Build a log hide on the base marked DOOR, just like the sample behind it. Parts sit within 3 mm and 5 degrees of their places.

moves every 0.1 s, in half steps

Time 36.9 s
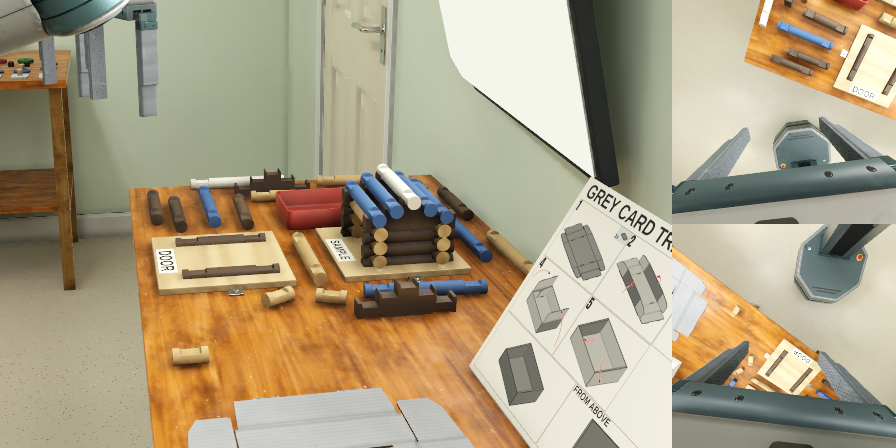C519 R427575596500600500433500574128e433522513 L380589693500600500567500426128e303534726

R496498500 L496498500
B501502498
B505506493
B510512485
R498498504 B516518477
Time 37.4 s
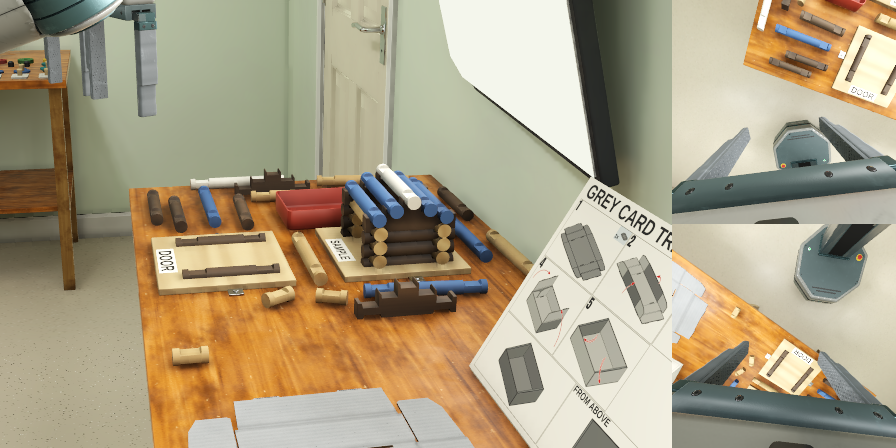C519 R427575596500600500435500576128e431522513 L383589694500600500565500424128e305534728

B521525470
L498500502 B526530463
B531535457
B536539451
B539543445
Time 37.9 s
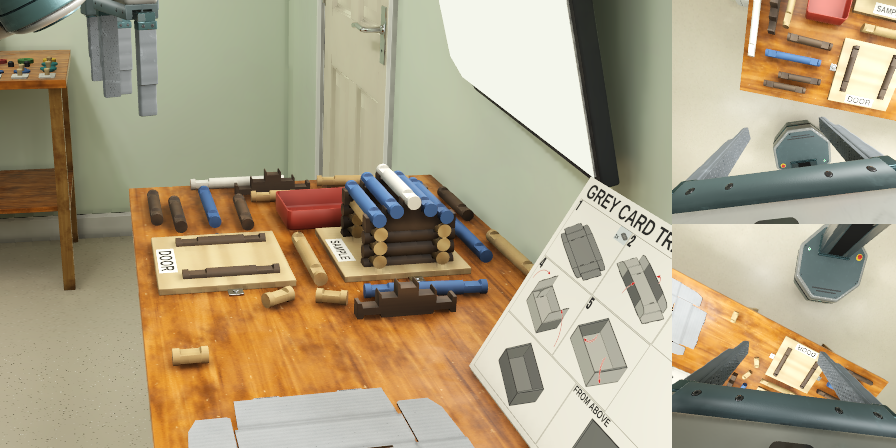C519 R429575598500600500448500585128e422522515 L401589702500600500552500415128e327534746

B542546440
B545549437
B548552434
B550553432
B551554431
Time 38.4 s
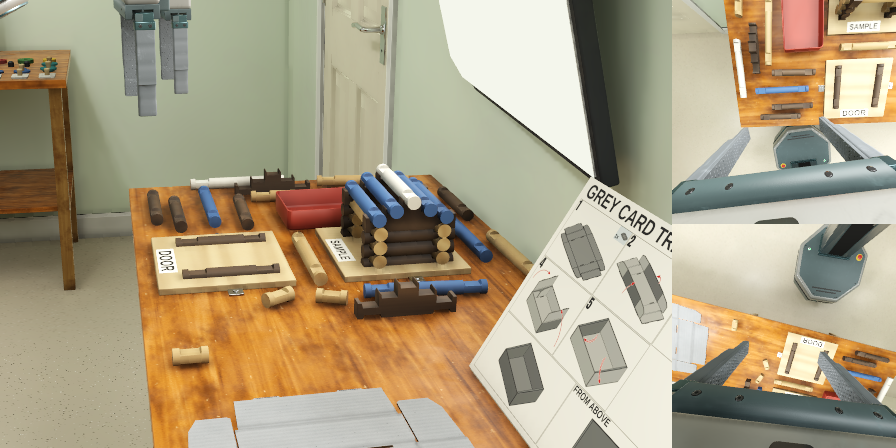C519 R433575599500600500469500595128e406522520 L430589707500600500531500405128e368534766

B550554431
B550554431
B549552432
B547551434
B545549438
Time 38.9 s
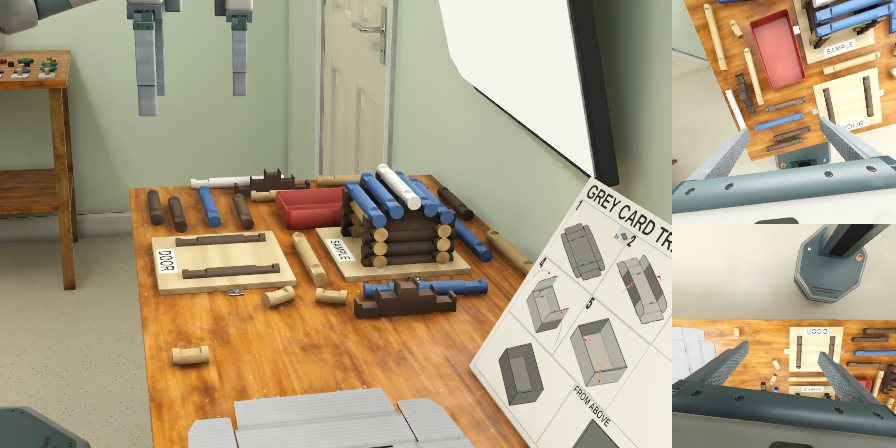C519 R437575600500600500493500600128e391522529 L461590705500600500507500400128e415534778

B542546442
B539542446
B534538451
B530533458
B525528465
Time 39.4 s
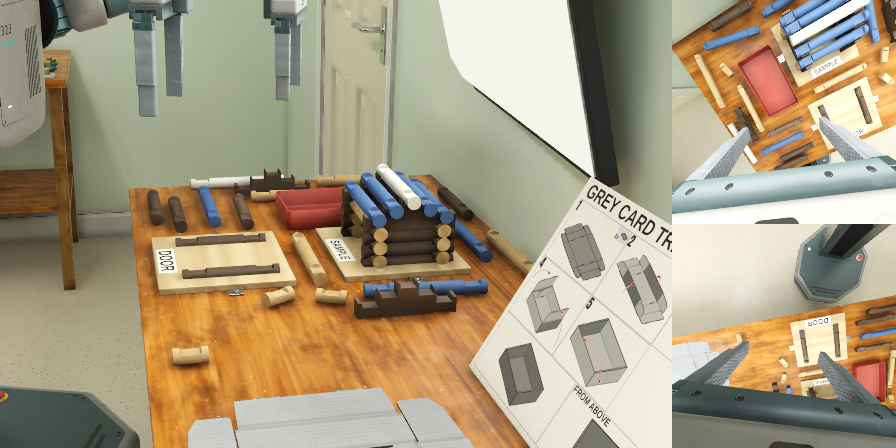C519 R440575600500600500511500599128e382522538 L482590699500600500489500401128e452534778

B520523471
B514518478
B509511486
B504505494
hold
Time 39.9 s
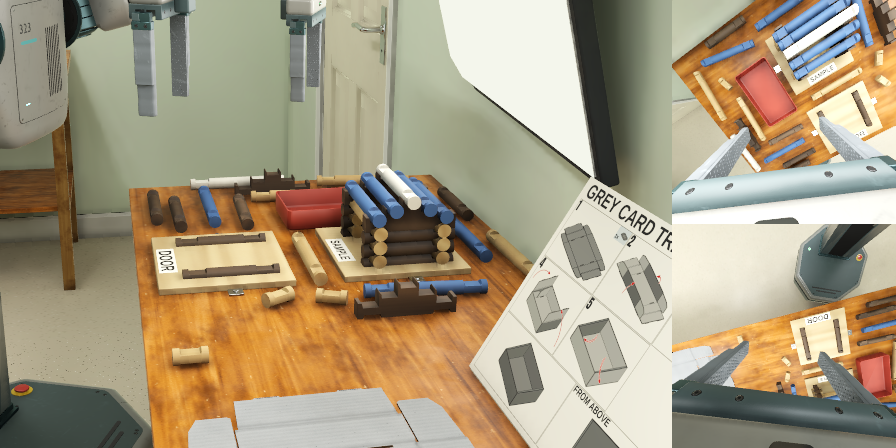C519 R441575599500600500517500599128e379522542 L488590696500600500483500401128e466534777

hold
hold
hold
hold
hold
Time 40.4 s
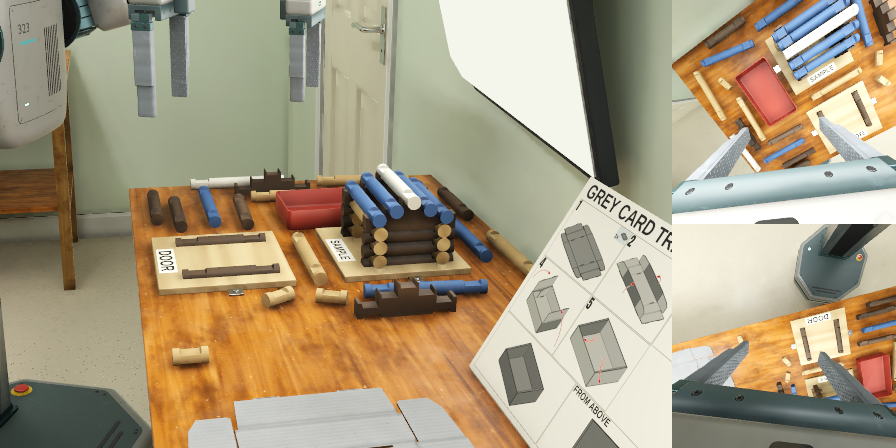C519 R441575599500600500517500599128e379522542 L488590696500600500483500401128e466534777

hold
R506506502500506500460 L497508508500498500460
R516518503500514500460 L497520518500496500460
R538540505500530500460 L497544536500492500460
R559558506500544500474 L494564553500486500460
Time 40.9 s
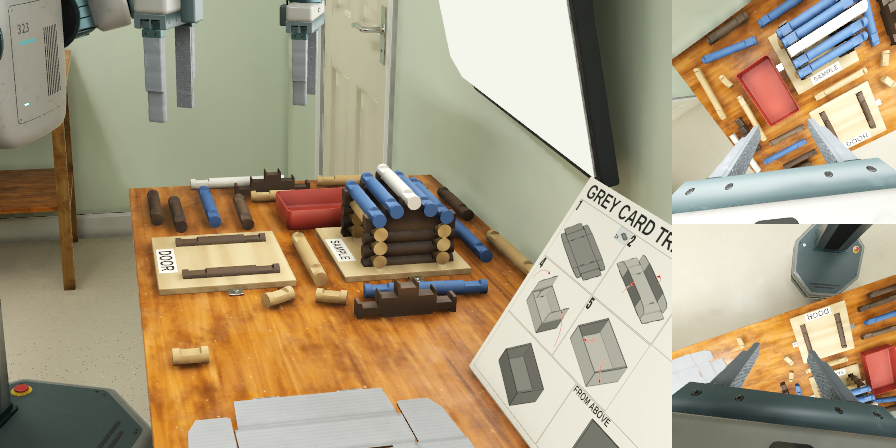C519 R445579599500600500527500596074e381523543 L488594699500600500486500401074e466536779

R581580508500558500500 L493588571500482500460
R593594508500570498500e572516529 L492604583500478500476
R601604507498576498500e579518535 L490616591500476500500
R605608507498578498500e583524538 L488618593500476500500
R607608507500578498500e587532542 L488616591498476500500
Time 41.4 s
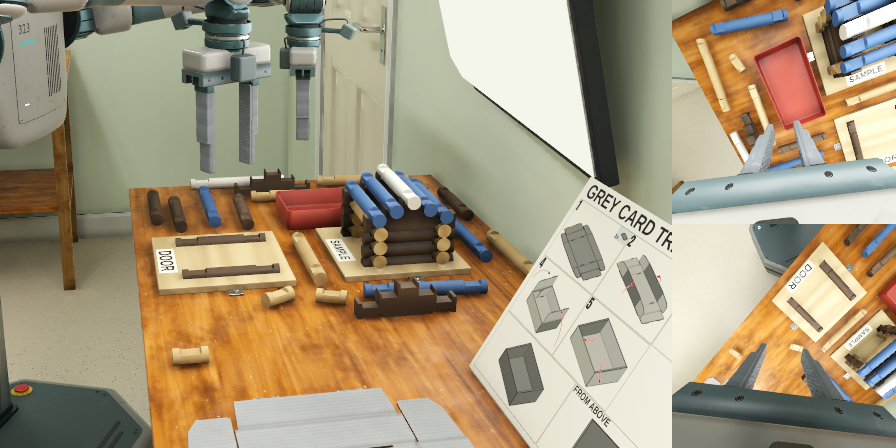C519 R466600600499600500571501570064e396526549 L487617716500600501502501400036e463548796

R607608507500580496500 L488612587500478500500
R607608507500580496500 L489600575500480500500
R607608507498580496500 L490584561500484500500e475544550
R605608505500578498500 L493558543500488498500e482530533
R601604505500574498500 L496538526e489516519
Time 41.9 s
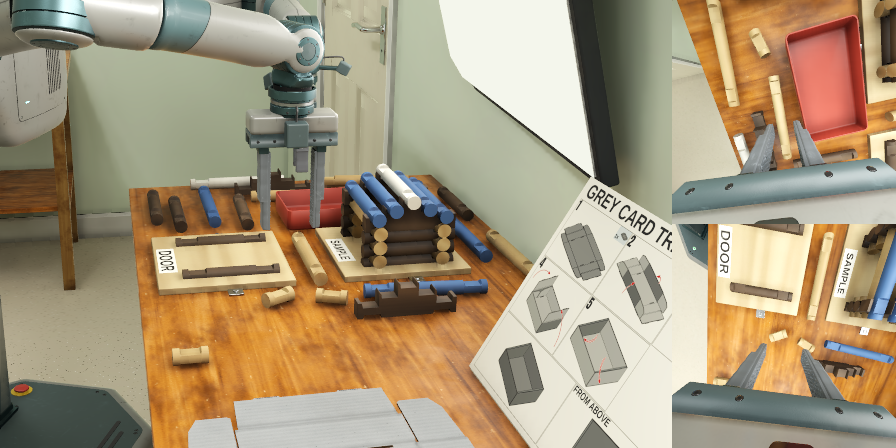C519 R488623602499600500598501519064e415535559 L485636730500600500515500401036e457559809

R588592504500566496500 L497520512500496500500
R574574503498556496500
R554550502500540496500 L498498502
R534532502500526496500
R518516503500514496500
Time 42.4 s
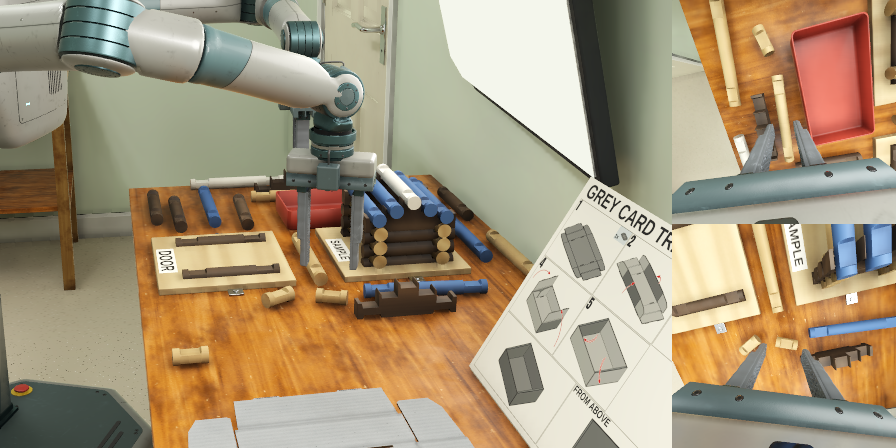C519 R502637602500600500599500485064e426544569 L485638731500600500516500401036e456560810

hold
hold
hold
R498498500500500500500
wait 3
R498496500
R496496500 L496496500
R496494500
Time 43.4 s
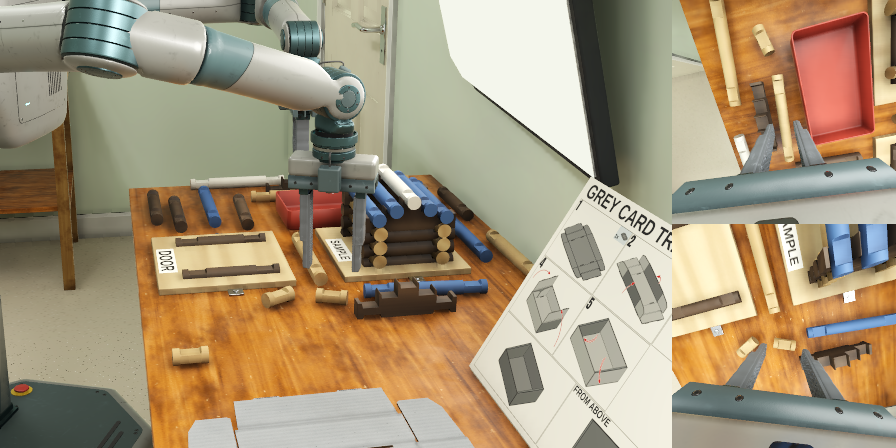C519 R502637602500600500599500484064e427545570 L485638731500600500516500401036e456560810

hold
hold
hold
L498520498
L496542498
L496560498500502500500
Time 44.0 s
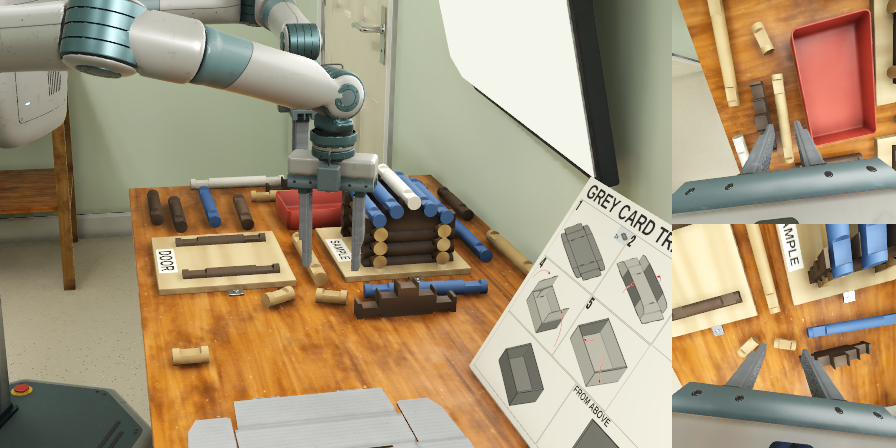C519 R502637602500600500599500484064e427545569 L485640731500600500516500401035e456562810

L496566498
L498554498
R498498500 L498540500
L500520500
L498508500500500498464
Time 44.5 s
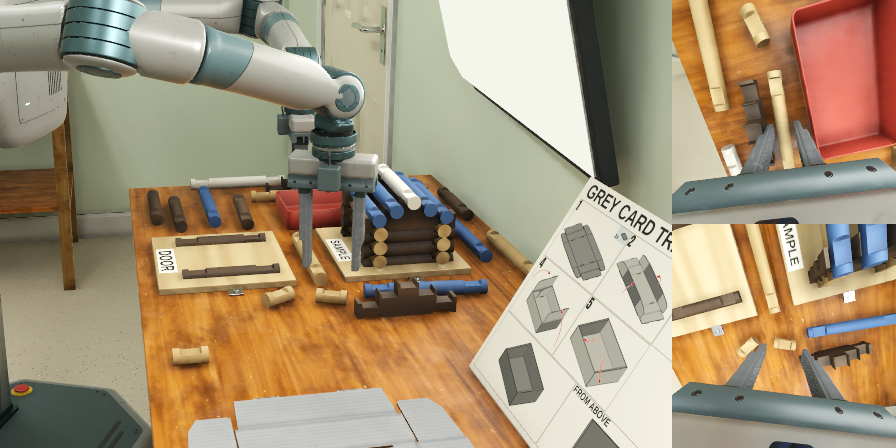C519 R502637602500600500599500484064e427545569 L485650731500600500516500401036e456567809

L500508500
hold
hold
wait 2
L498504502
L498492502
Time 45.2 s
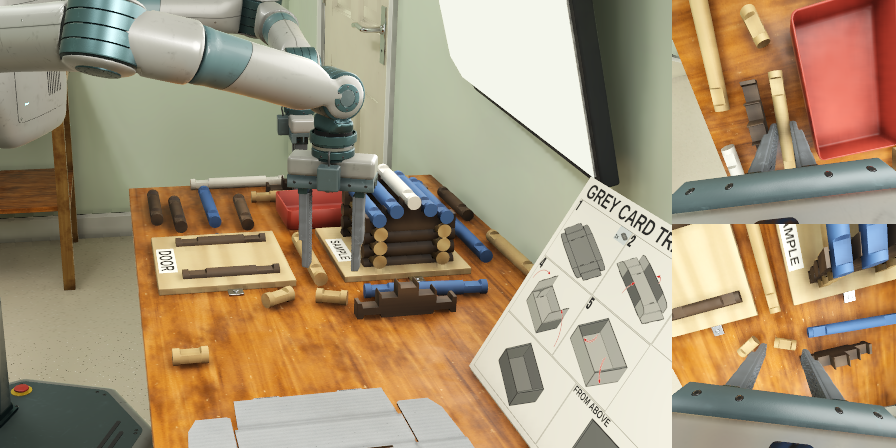C519 R502637602500600500599500484064e427545569 L485650731500600501516501401022e456567809

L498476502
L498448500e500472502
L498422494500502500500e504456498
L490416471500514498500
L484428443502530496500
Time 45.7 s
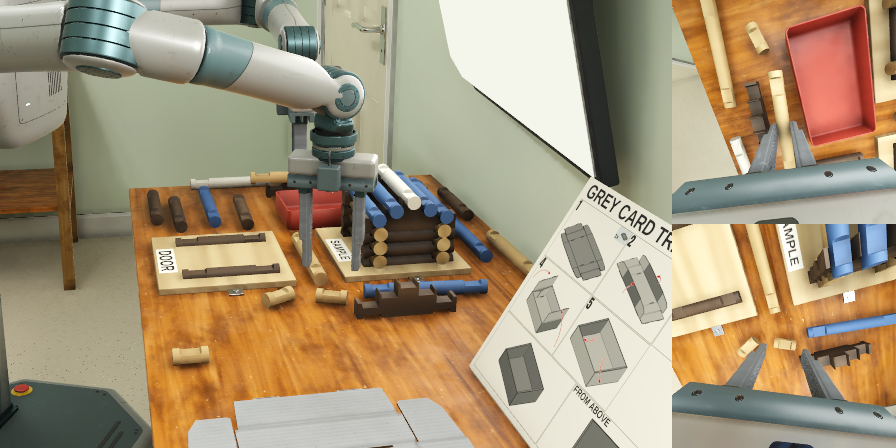C519 R502637602500600500599500484064e427545569 L484638729501600500512500401022e456561810

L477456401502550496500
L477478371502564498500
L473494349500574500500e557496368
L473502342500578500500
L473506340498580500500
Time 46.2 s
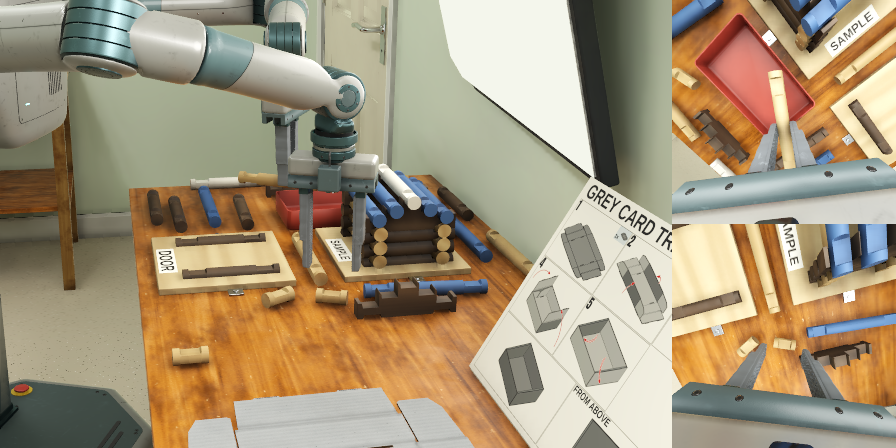C519 R502637602500600500599500484064e427545569 L479635700502600500463501407022e467558787

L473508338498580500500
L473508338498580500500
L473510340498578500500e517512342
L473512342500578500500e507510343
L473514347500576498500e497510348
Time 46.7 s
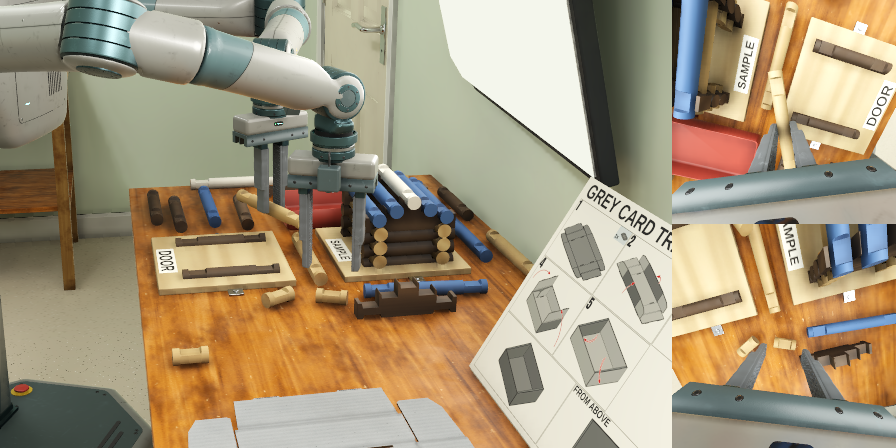C519 R502637602500600500599500484064e427545569 L474638666500600500418500443022e472561754

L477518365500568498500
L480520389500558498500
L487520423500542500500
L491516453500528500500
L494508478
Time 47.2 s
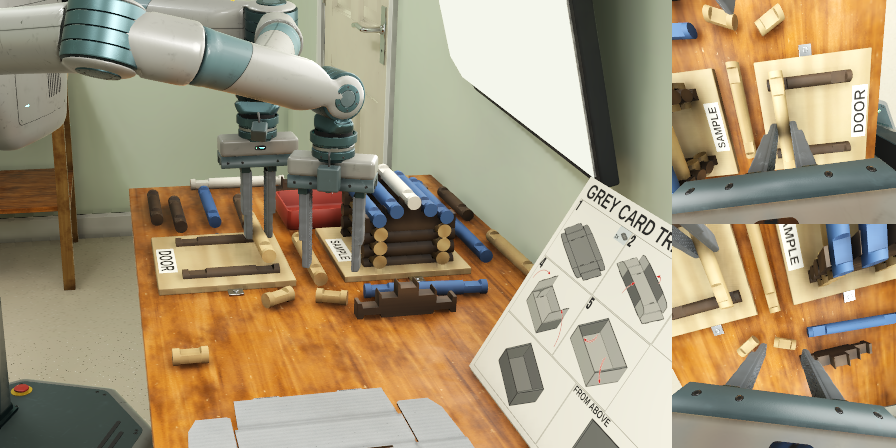C519 R502637602500600500599500484064e427545569 L470642646500600500403500476022e469564731

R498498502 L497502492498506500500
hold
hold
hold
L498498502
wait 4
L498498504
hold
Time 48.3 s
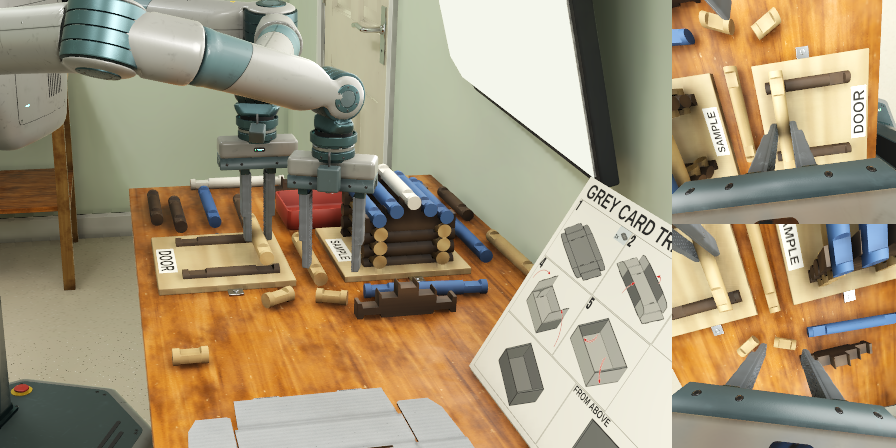C519 R502637602500600500599500484064e427545569 L470642645500600500403500477022e469565730

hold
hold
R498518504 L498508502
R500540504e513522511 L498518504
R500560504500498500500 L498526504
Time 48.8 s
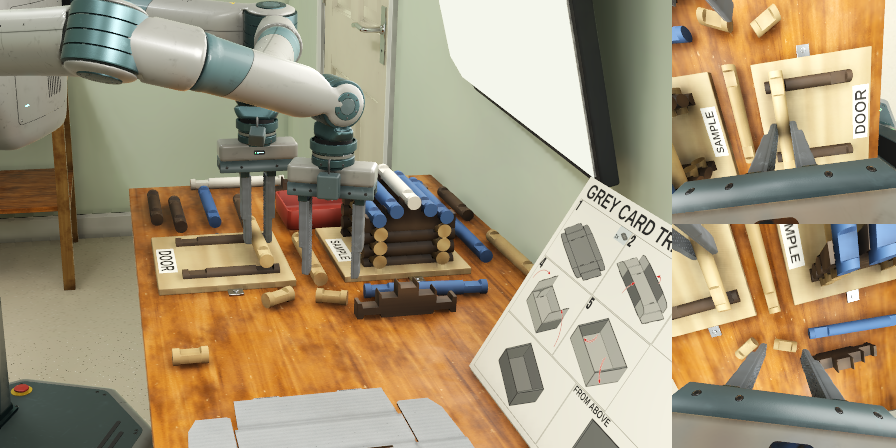C519 R502641602500600500599500484064e427546570 L470644646500600500403500477022e469566730

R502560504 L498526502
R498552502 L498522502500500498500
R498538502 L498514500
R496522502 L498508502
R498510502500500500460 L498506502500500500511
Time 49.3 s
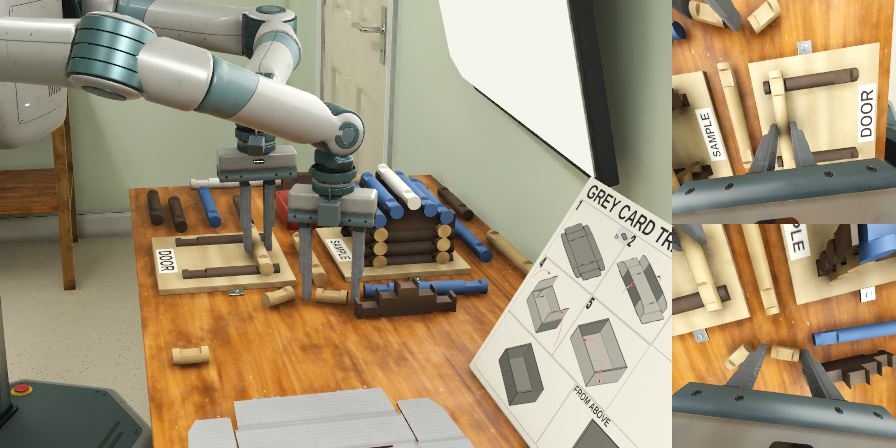C519 R502651602500600500599500485064e429552571 L470647646501600500403501477022e469568730

R500500500500500500460
R500498500500500500460 L498504502
R498496500500500498490 L498494502
R498496500500500498490 L498488502
R498496500500500500490 L498478502
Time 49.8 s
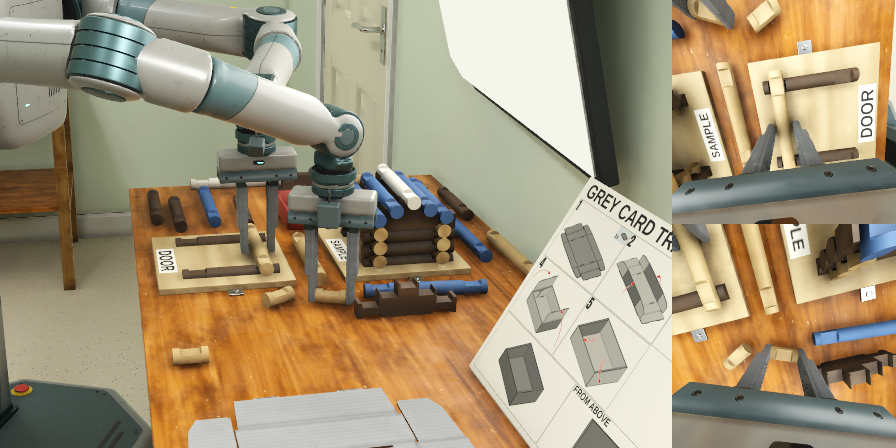C519 R502651602501600500599500485047e429552570 L470647646500600500403500477033e469568730

R498494502 L498466504
R498486504 L491454513
R495472508498504500500 L482450525500500500497e506468524
R482456527498514498500 L457460551e511470545
R463446551500528500500 L435474579
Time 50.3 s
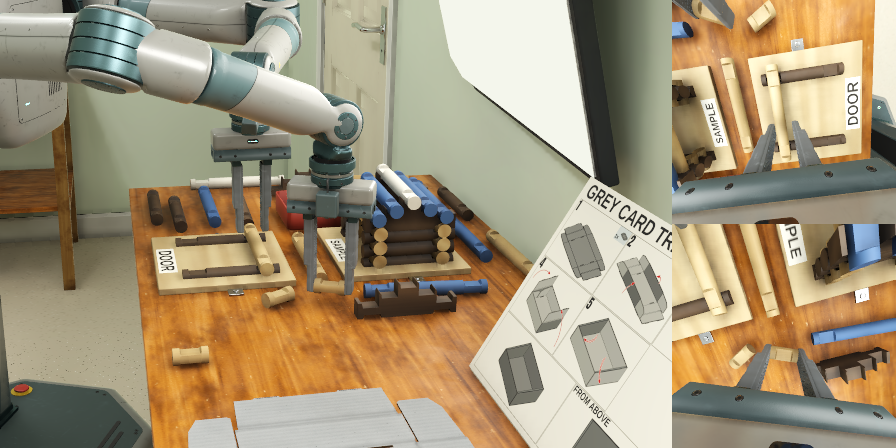C519 R501647604501600500598499480047e429549571 L466639651501600500403501477030e470562734

R435444573500542500500e488448497 L413490606
R410444588500552502500 L402496621
R388456596500558502500 L395502628500498502500
R377470601500562502500 L393504630
R375482601502562502500e495456510 L393504630
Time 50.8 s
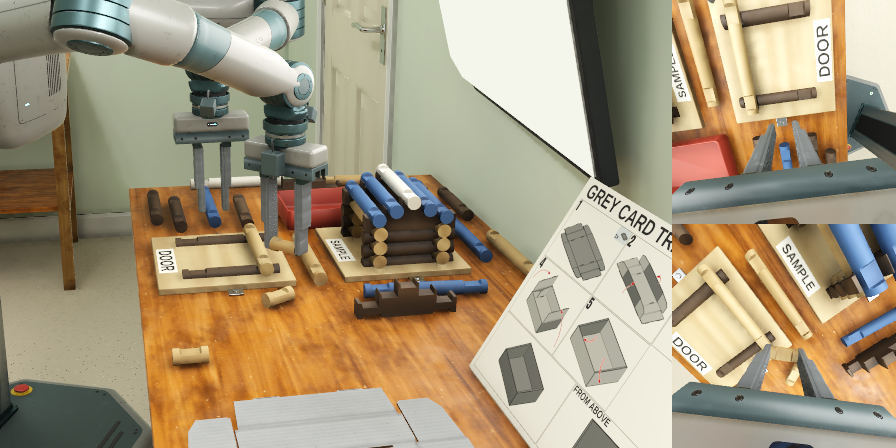C519 R481637623501600499583499444047e425537569 L446639676501600499403501476030e472561754

R375492603502564502500e503460520 L395504626
R373500605502564502500e512466529 L406504613
R373506605502562502500e521472541 L420504596
R375510601502562502500 L443504570
R380514597502560502500 L461502547502498502500
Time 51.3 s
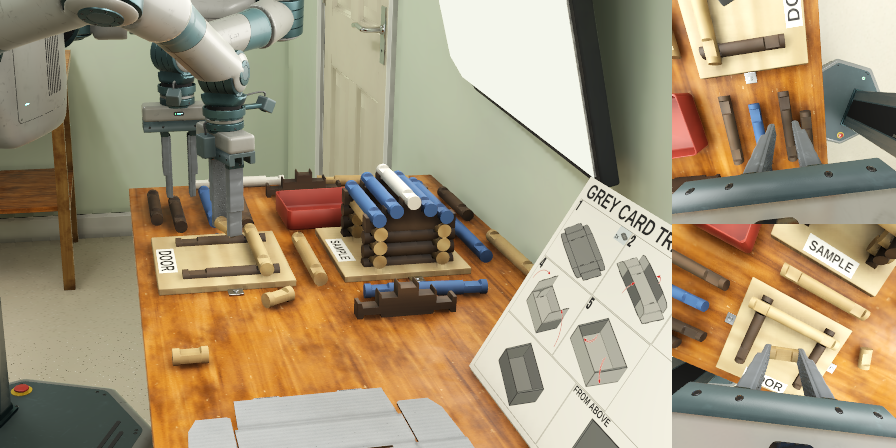C519 R455638645501600500549499413047e427529575 L429640696501600499403501476030e471562769

R394516586502552502500 L478500524
R411518570500544502500
R435518549500532502500e529506546
R456516531500522500500
R477510518
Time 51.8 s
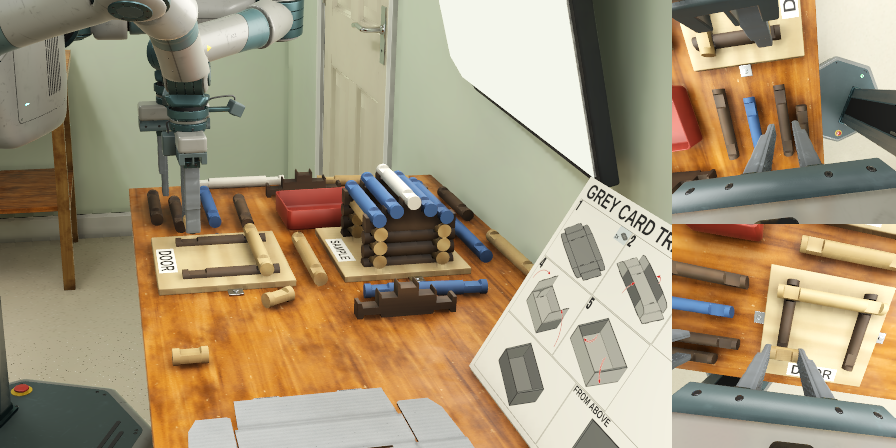C519 R440642657500600500524500403047e433528586 L427640698500600500403500475030e471563770

R488504507
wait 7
L498500500
hold
hold
R500508500 L498508500
R500518500 L498516502
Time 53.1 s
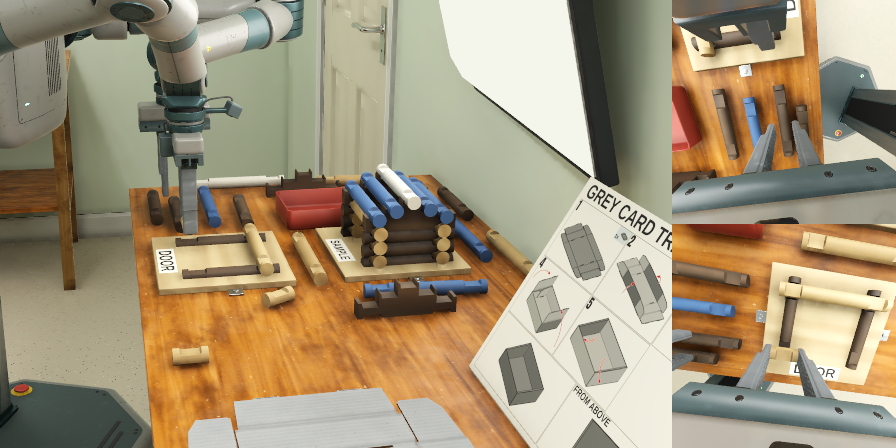C519 R439642657500600500523500403047e434529587 L427640698500600500403500475030e471563770

R500528500 L498526502
R500528500 L500530502
R498524502 L498532500
R498516500 L498530500
L498528500
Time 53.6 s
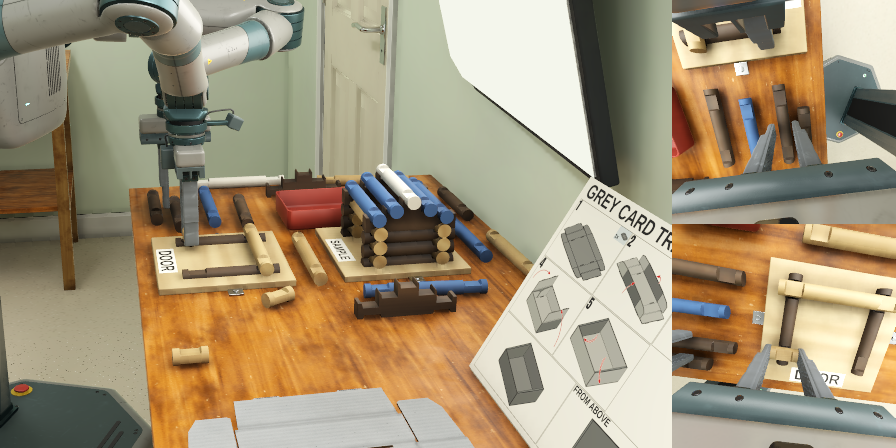C519 R440648657500600500523500403047e436533587 L427647698500600500403500475030e470568770

R498502500500500500511 L498524500
L498520500
R498498500 L500514500
R498494500
R498490500 L498502502500500500469
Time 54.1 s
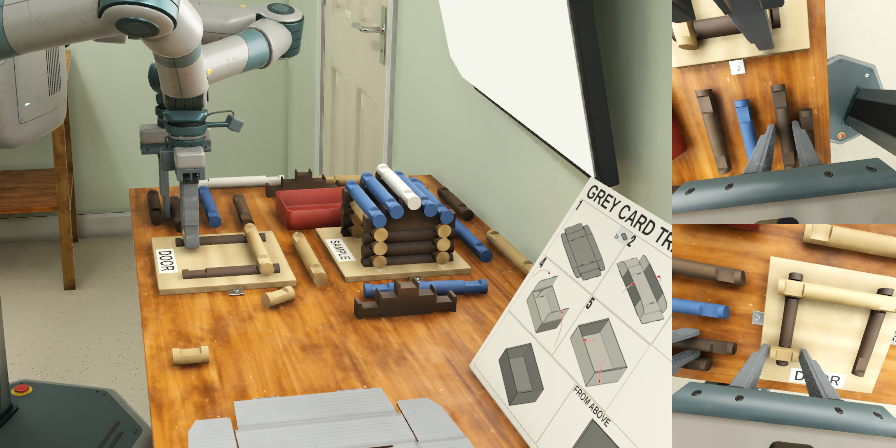C519 R440648657500600500523500403058e436534587 L428651698500600500403500475030e470572770

R498484500 L498500500
R498478500
R498464498e488472497
R499454492500496500506e481464489
R502454474500488500500e470466470
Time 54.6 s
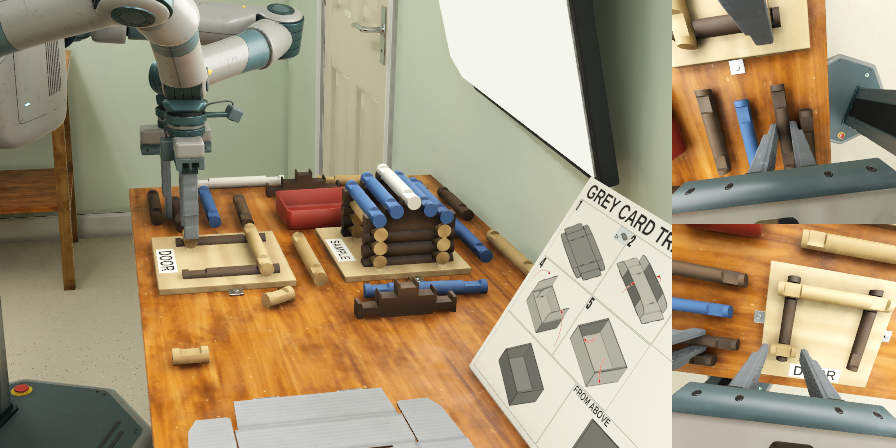C519 R440643657500600500524500403064e434529586 L428651698500600500403500475022e470572770

R505462452500478500500e460478449 L498496498
R509474423502466500500e445490424 L498486498
R511480401502458502500e431502403 L500472498500502500500
R514488387500452500500e422532385 L502456494500510500500
R516494379500450500500 L509444485500520498500
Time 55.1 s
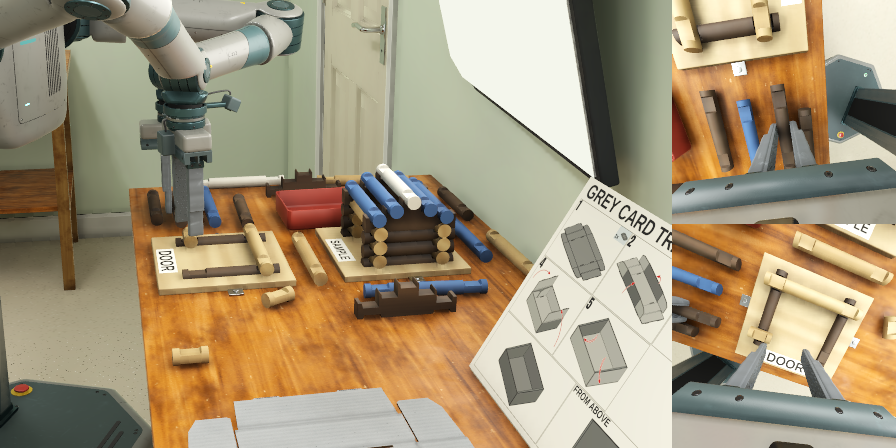C519 R442637641500600501546501411064e421527570 L428647698500600500403500477022e470569770

R515500375498448500500e412558388 L522448464500544500500
R515500373498448500500e409554400 L534458445500568500500
R515500373498448500500 L547470427500590500500
R517500372498448500500 L554474418500602500500
R517500374498448500500e415538436 L558478412498610498500
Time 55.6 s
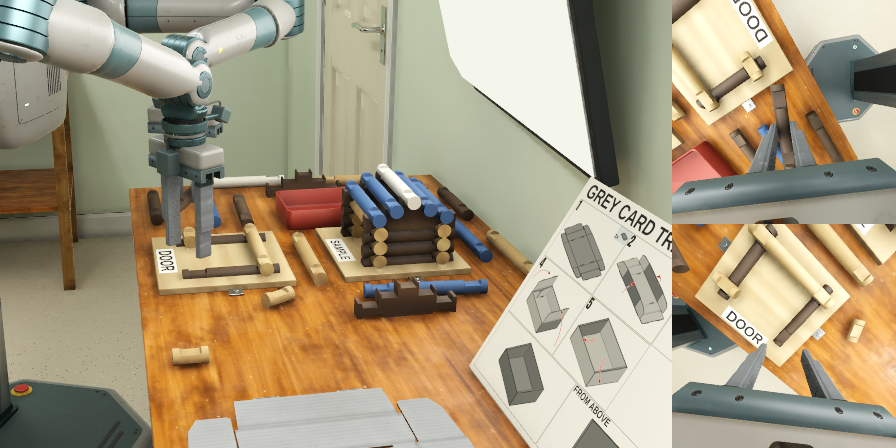C519 R446637614500600501576501435064e401537548 L435639686499600500403499526022e472560762

R517498376498448498500e418546442 L562482409498612498500
R517498374498448498500e422538451 L562488411498610498500
R517498374498448498500 L562492413500606498500
R517500374498448500500 L553500424498594498500
R515498377498448500500 L544506435498580498500
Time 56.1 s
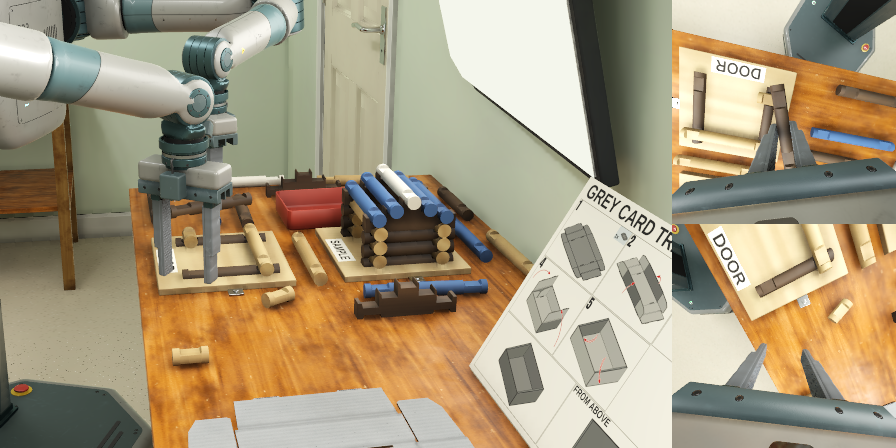C519 R449637587500600501595500468064e384545538 L448637667499600501450499587022e472558748

R515498377498448498500 L529512454498558498500e497506462
R516498379498448498500 L518512471498538498500
R516498383498450498500 L507506485498520498500
R515498395498454500500e481506493
R512498411498462500500
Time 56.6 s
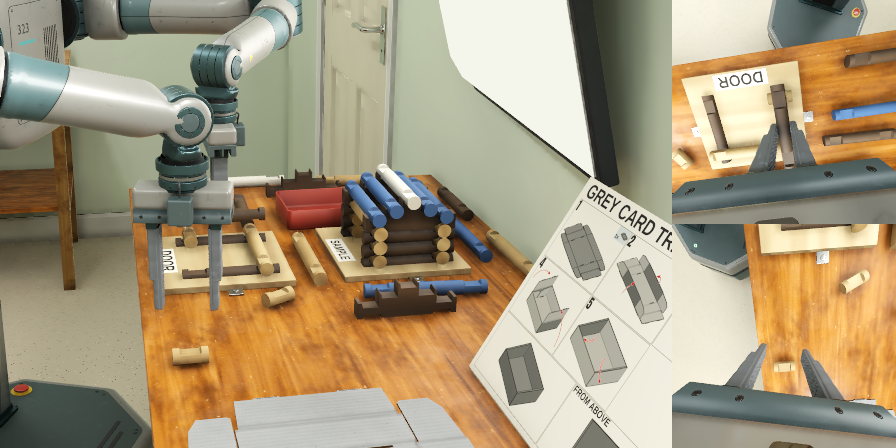C519 R453638561500600501600500505064e375549534 L453639660500600500477500597022e471558742

R509498429498470500500
R506498449498478498500
R504498468498486498500
R501496484
R500496494
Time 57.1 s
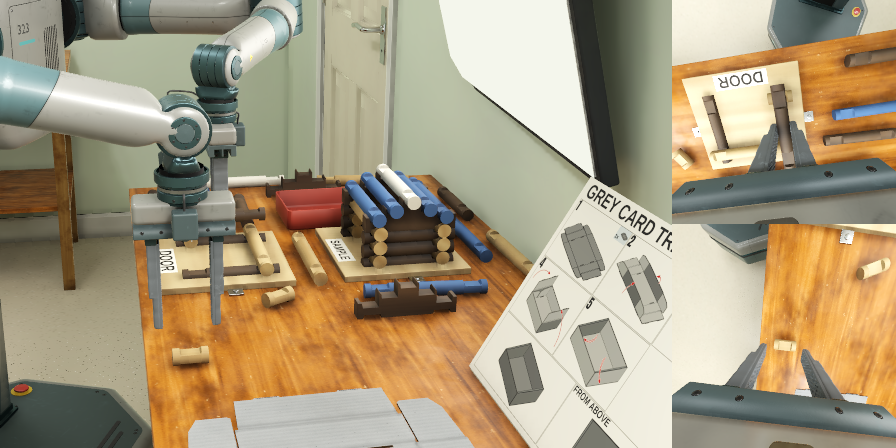C519 R455638550500600500598500521064e373549533 L453639660500600500477501597022e471558743

L500498502
hold
hold
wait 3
R498498504
hold
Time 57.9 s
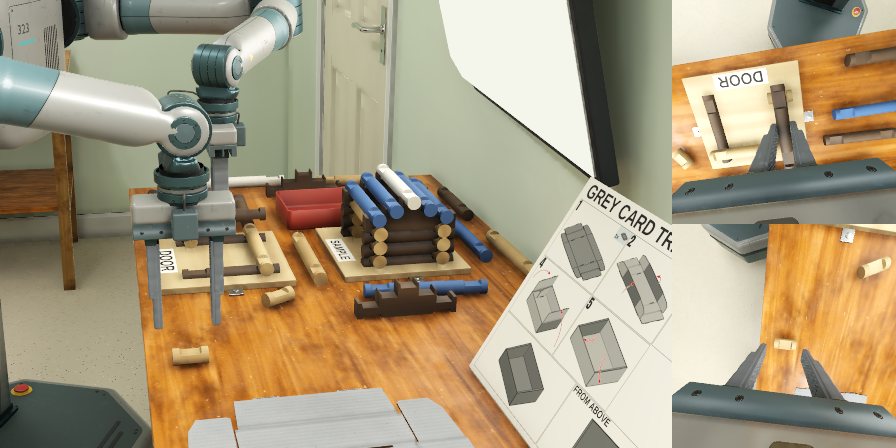C519 R455638550500600500598500521064e373549533 L453639660500600500477500597022e471558743

hold
R498496504
hold
hold
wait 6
R500518504500498500500 L498508502
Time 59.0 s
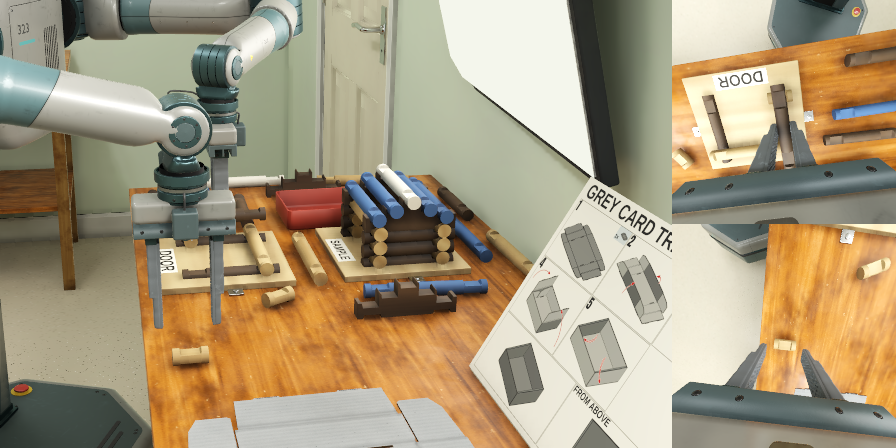C519 R455638550500600500598500521064e373549533 L453639660500600500477501597022e471558743

R500540506 L498518502
R500558506 L498526502
R500560504 L498528502
R500550502 L498522502
R498536502e518510505 L498516502
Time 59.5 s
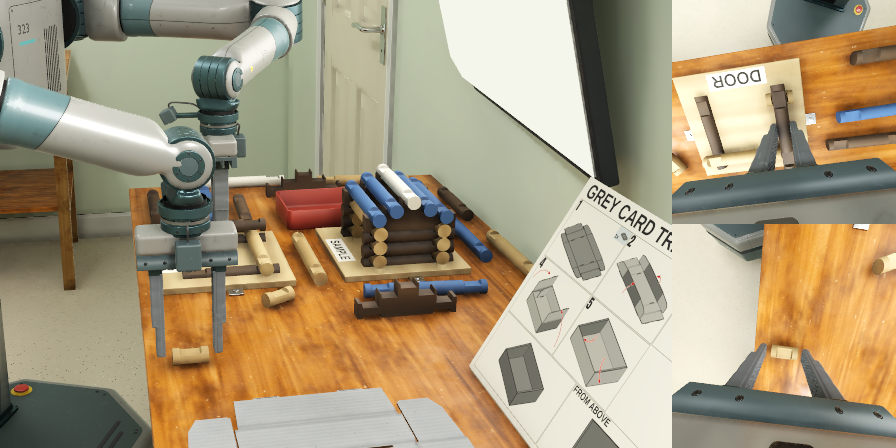C519 R455649550500600500598500522064e376553534 L453644660500600500477500597022e471562742

R500520502e516502505
R498508502500500500460 L498502502500500500511
R500500502500500500460 L498498502
R498498500500500500460 L498496502
L498492502
